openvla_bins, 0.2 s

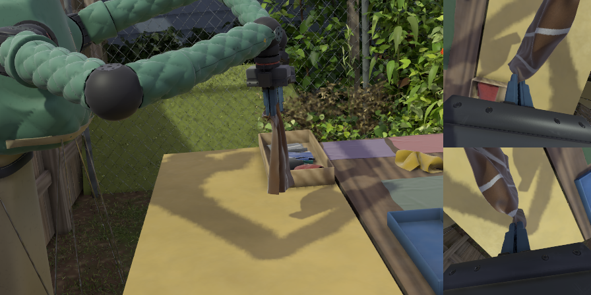R 134 -99 1618, 10 94 32, 93 2 -36, 2. L 173 -119 1812, 9 100 0, -100 9 -1, 2. Base. Camera 679, -8 -96 -27

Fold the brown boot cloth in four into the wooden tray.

135 136 132 122 106 124 2 127 120 137 149 134 130 0 128 128 128
